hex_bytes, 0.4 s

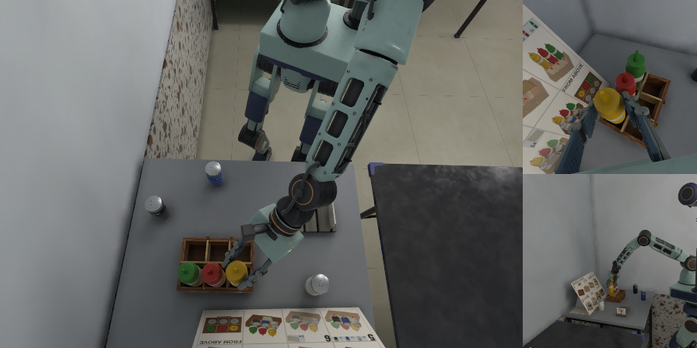R -34 702 79, -50 76 -41, -63 0 77, 49. Base. Camera 872, 3 91 42, 100 -3 0

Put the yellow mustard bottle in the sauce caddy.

6DD802956800800800B38800800800
